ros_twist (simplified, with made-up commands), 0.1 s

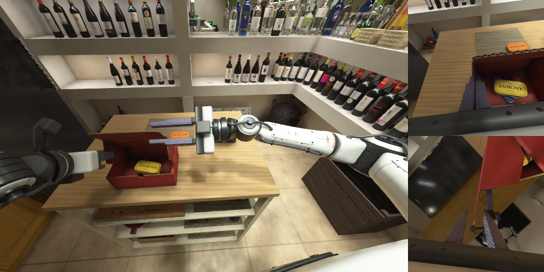R 469 45 248, 23 97 -7, -79 15 -59, 38. L 521 224 145, 73 -12 -67, -14 -99 2, 2. Base. Head -14 42. Camera 151 -20 503, 72 -18 -67, -24 -97 0

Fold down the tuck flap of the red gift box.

right_twist: {linear: {x: -0.001, y: 0.007, z: 0.001}, angular: {x: 0.00, y: 0.00, z: 0.00}}
right_gripper: {position: 0.000}
left_twist: {linear: {x: 0.000, y: 0.000, z: 0.000}, angular: {x: 0.00, y: 0.00, z: 0.00}}
left_gripper: {position: 0.000}
cmd_vel: {linear: {x: 0.000, y: 0.000}, angular: {z: 0.00}}
head: {pan: 0.00, tilt: 0.00}
